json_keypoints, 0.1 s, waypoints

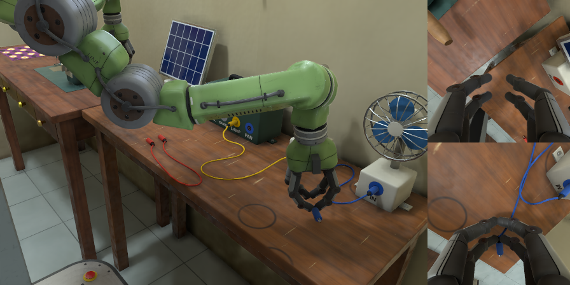R 416 -506 64, 17 -8 -98, 72 -67 18, 0, tips 19 -7 145, 18 4 143, -18 9 145, -18 -9 145. L 447 354 135, 6 3 -100, 78 -63 3, 24, tips 18 20 147, 18 -20 147, -18 -20 147, -18 20 146. Base. Camera -147 -829 522, 59 66 -47, 76 -66 2
{"right": {"points": [395.8, -496.4, 182.1, 408.4, -499.7, 62.4, 422.8, -513.1, 66.0], "thumb": [18.6, -7.5, 144.6], "index": [18.4, 4.4, 143.4], "middle": [-18.4, 9.0, 144.8], "ring": [-18.4, -8.8, 144.8]}, "left": {"points": [440.1, 350.6, 255.3, 463.9, 339.9, 136.1, 430.0, 367.2, 134.9], "thumb": [18.4, 19.7, 146.6], "index": [18.4, -19.9, 146.7], "middle": [-18.4, -19.9, 146.7], "ring": [-18.4, 19.8, 146.4]}, "base": [0.0, 0.0, 0.000]}

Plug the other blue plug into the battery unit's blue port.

{"right": {"points": [389.5, -423.4, 199.2, 409.1, -439.1, 81.4, 427.2, -445.6, 87.0], "thumb": [18.6, -3.2, 142.4], "index": [18.4, -2.4, 140.4], "middle": [-18.4, -0.8, 140.7], "ring": [-18.4, 1.0, 140.6]}, "left": {"points": [440.6, 351.0, 254.6, 463.9, 340.4, 135.3, 429.8, 368.2, 134.3], "thumb": [18.4, 19.6, 146.6], "index": [18.4, -20.3, 147.3], "middle": [-18.4, -20.3, 147.3], "ring": [-18.4, 19.6, 147.0]}}
